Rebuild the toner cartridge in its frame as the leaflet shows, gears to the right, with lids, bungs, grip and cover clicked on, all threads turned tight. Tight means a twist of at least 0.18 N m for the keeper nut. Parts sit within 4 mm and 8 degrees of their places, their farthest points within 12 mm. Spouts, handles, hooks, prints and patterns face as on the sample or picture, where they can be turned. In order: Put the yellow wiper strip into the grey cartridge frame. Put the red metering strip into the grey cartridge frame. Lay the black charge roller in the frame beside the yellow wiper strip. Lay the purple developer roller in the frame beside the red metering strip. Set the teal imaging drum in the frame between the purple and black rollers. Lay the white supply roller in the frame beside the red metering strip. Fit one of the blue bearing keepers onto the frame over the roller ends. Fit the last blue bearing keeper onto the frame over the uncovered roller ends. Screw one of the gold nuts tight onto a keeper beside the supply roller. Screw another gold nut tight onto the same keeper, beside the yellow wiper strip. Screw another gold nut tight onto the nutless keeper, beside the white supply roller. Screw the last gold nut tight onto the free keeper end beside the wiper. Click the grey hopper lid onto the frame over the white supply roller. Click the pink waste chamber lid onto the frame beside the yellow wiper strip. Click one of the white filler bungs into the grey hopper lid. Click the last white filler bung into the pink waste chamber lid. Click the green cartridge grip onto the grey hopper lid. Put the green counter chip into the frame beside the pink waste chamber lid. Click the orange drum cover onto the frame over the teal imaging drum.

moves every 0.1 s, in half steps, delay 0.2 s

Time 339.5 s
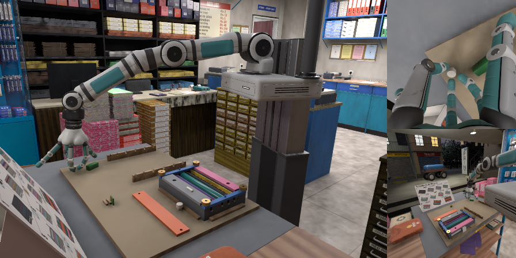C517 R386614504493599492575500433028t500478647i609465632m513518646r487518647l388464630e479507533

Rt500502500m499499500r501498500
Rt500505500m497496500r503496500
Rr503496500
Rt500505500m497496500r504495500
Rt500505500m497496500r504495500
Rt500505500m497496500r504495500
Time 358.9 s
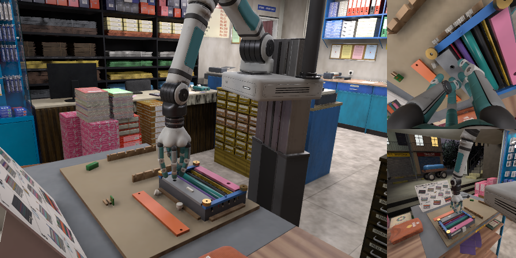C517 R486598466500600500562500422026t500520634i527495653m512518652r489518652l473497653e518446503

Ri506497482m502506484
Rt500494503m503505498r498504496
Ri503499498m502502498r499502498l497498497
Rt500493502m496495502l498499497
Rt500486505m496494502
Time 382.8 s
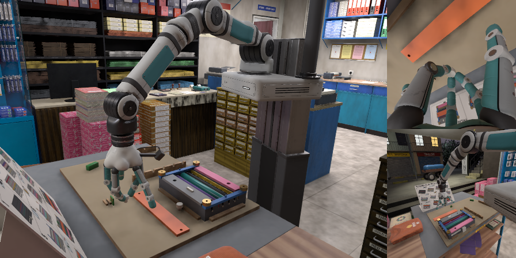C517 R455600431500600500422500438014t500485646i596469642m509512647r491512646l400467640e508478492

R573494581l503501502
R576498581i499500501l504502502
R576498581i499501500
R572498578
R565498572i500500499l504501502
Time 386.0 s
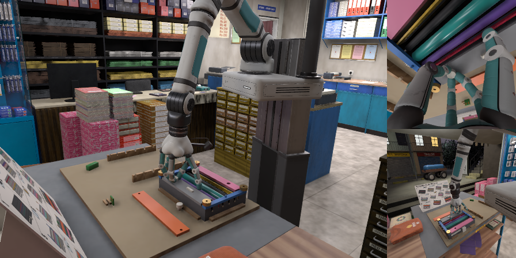C517 R487605465494600503422497438012t500486645i590471644m509511645r492511645l409471645e518451499

R502510507
R500502506
R499494504
R500494503
hold
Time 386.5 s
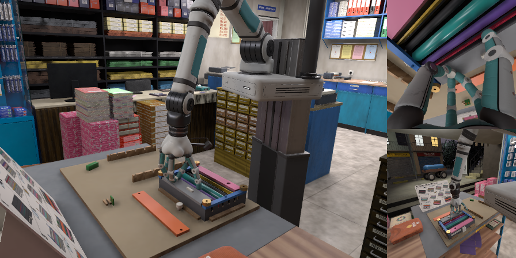C517 R487605465495600503422498438012t500486645i589471645m509511646r492511645l410471645e519451499

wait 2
Rt500521486m487483486r512483487l501500500
Rt500508496m495494496r504494496l501500500
Rt500499500m501500500r500501500l499500500
Rl499500500
Rt500500499m500500499r500500499
Rt500500499m500500499r500500499
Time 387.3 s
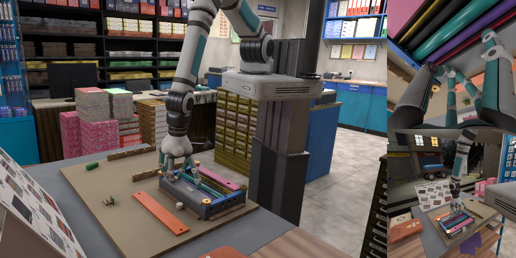C517 R486604465495600504422498438015t500484646i589471645m510512646r491512646l411471645e519451499

Rt500498499m501502499r498502499
Rt500497500m502503500r498503500
Rt500497500r498502500
Ri509497495m502503501r498502501l492497495
R500496503499498502500t500499501i515495491r498502501l487496492
R502480501500494500500t500499501i516495490l487496492
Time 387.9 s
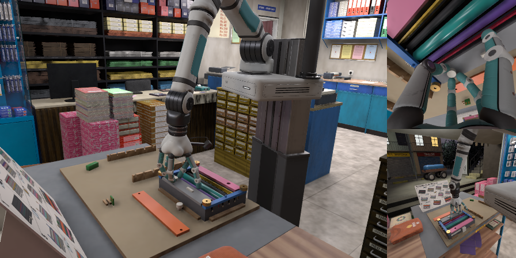C517 R486604465495600504422498438023t500481645i589471645m512515646r489516646l410471645e519450499

R504464495500486497500t500499501i514495490m500501500l487496491
R506468471498464493500i510497493l489496492
R512484447498440487500t500499500i507498494l492497493
R514496435499426483500
R512500437499422483500l497499497
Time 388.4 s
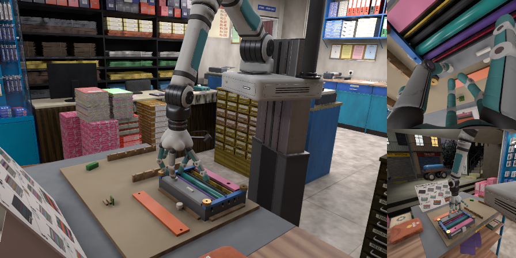C517 R487599463496600502431499428027t500479646i609464632m513517647r488517646l392465634e520447501

R511500438502420483500i503499497
R513502440505420485500
R512522449507422485500
R507544464508430488500
R504548483505454491500
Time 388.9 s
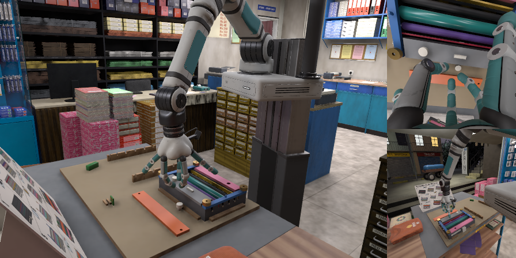C517 R490599445509599507496507400027t500478646i611464631m513517647r487517646l387464629e521456493

R503536497503478497500
R502520501
R502510501
hold
hold
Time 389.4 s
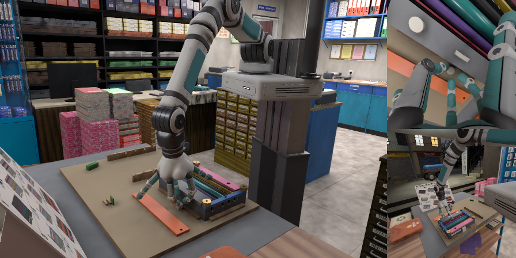C517 R492609440512598516532511406027t500478646i611464631m513517647r487517646l387463629e520470486

hold
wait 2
R502508504
R500518506497498500500
R500518506
R500512503
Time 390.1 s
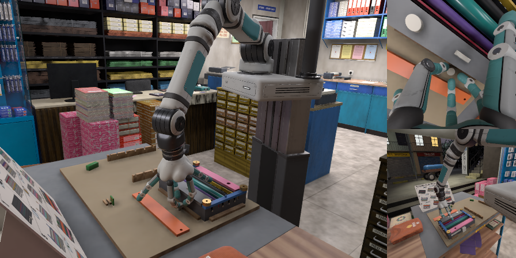C517 R492611440512598515532511406027t500478646i611464631m513517647r487517646l387463629e520470486

hold
hold
hold
Rt500503500i502499498m498497500r502497500
Rt500504500m497496500r503496500
Rt500504500m497496500
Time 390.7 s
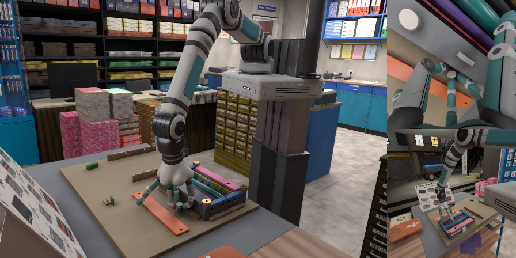C517 R491614440511598514533510406027t500478646i611464631m513517647r487517646l387463629e519473486

Rt500504500m497496500r503496500
Rt500504500m497496500r503496500
Rt500504500m497496500r503496500
Rt500502498m498498498r502498498l500500501
Rt500506496i498501502m496495496r503495496l504501504
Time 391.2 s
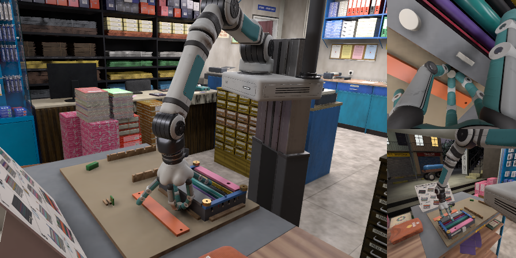C517 R491614440511598514533510406016t500483647i612463630m510513648r491513647l387463629e519473486

Rt500510494i495502505m494492494r505492494l506502505
Ri492503507l508502507
Rt500510495i492502506r506493495l507502506
R502494501i493502505l505502504
R502480501i494502505
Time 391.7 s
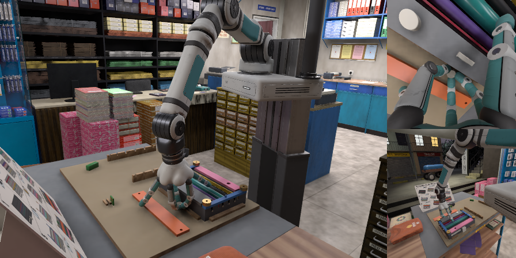C517 R491614440511598514533510406014t500484646i607466635m509512646r491512646l395466636e519473486

R502460504i494502504l503501502
R511440509i494502504
R528424516
R555432531i497501502l503501502
R583462548
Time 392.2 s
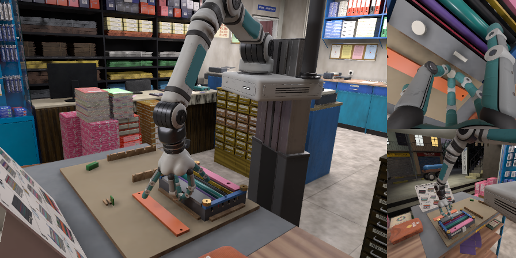C517 R493604441511598514533510406014t500484646i597468641m509512647r491512646l400467640e520466488

R599488556
R605498559
R599498559
R596498557
R577502545
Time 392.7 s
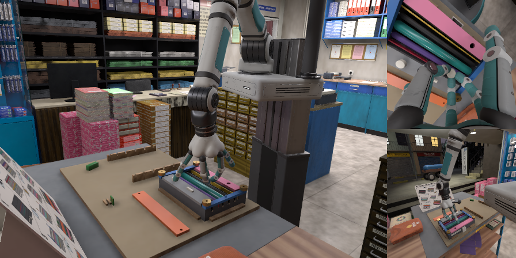C517 R516598454511598514533510406014t500484646i595469643m509512647r491512646l403468641e531449492

R546512529
R521514513
R508508507
R503502503
hold
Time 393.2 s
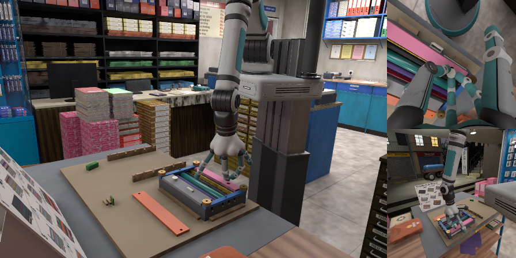C517 R530600462511598514533510406014t500484646i595469643m509512647r491512646l403468642e539445492

hold
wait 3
R500500503
R502504501
R503508500
R502510501
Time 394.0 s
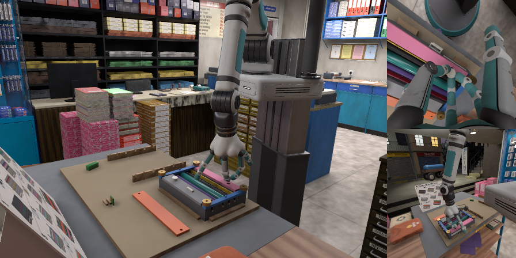C517 R530600462511598514533510406014t500484646i595469643m509512647r491512646l403468642e539445492

R502510504
R500510503
R502508501
hold
hold
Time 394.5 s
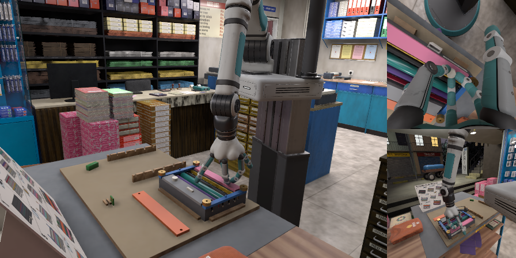C517 R530603462511598514533510406014t500484646i595469643m509511646r492512646l403468642e538447490

R502504504
hold
Rt500505497m497496497r502497498
R502502504t500499500m500499500r500499500
R502500504496500505500m500501500r500501500
R503498505489500509500t500499500m500501500r500501500
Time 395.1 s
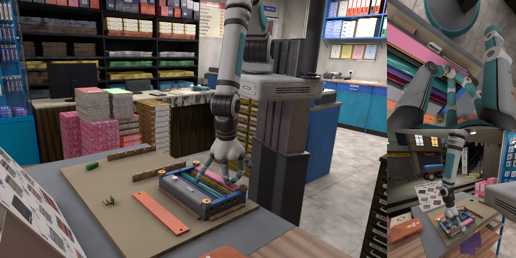C517 R530603462511598514533510406014t500484646i595469643m509512646r491512646l403468642e538448490

R503496508483500514500m500501500r499501500
R503496508478502516500t500499500m501501500r499501500
R503496505484502513500t500496500m503504500r497504500
Rt500495500
Rt500497500i504499497m503504500l496499498
